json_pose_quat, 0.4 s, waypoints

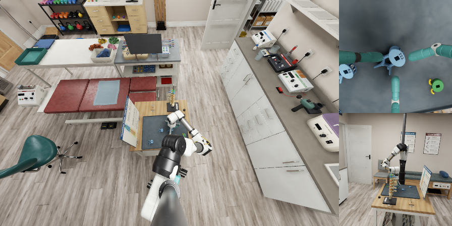R 129 -490 825, 0 0 -100, -93 37 0, 47, tips 0 -30 167, 26 15 168, -25 14 168. Base. Head -69 61. Camera -7 -71 2031, 17 -44 -88, -94 -35 0
{"arm": {"position": [0.129, -0.490, 0.825], "rotation": [0.001, 0.561, -0.828, -0.002], "gripper": 0.047, "thumb": [0.000, -0.030, 0.167], "index": [0.026, 0.015, 0.168], "middle": [-0.025, 0.014, 0.168]}, "base": [0.000, 0.000, 0.000], "head": [-1.208, 1.072]}

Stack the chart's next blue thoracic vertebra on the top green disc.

{"arm": {"position": [0.128, -0.489, 0.791], "rotation": [0.000, 0.556, -0.831, -0.002], "thumb": [0.000, -0.029, 0.167]}}
